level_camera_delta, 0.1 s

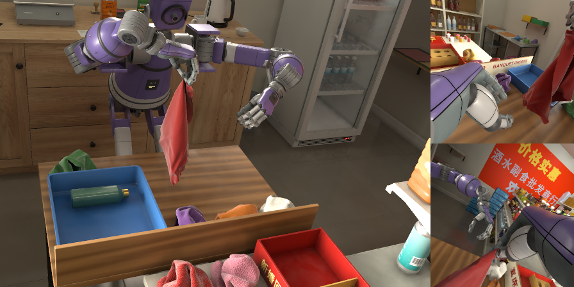R 3 522 1202, 35 93 11, 90 -37 22, 0, tips 13 43 125, 22 51 126, 4 47 126, -12 47 122. L 194 677 1304, -72 69 -6, -4 4 100, 29, tips 15 -25 124, 21 -69 125, 4 -69 125, -12 -69 121. Base. Camera 927, 8 52 85, 99 -16 0

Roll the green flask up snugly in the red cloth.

R503498507499486499500t503516494i499491497m501496498r500501500 L499512505503500508501t500500500i500500500m500500500r500501500 B500500500
